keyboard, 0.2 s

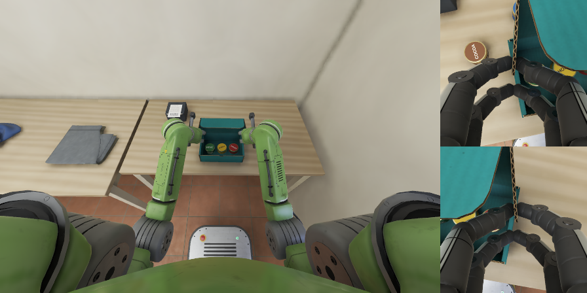R 127 564 440, -8 80 60, 98 -4 18, 0, tips 18 -4 146, 18 9 146, -18 5 146, -18 -6 146. L -111 566 445, 11 80 59, 97 3 -22, 0, tips 18 6 146, 18 -7 146, -18 -5 145, -18 6 145. Base. Head 0 56. Camera 726, 0 83 56, 100 0 0

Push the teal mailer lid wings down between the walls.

R> a9 f6 s3 i6 e7 j2 L> d8 f6 s3 i6 q7 l2
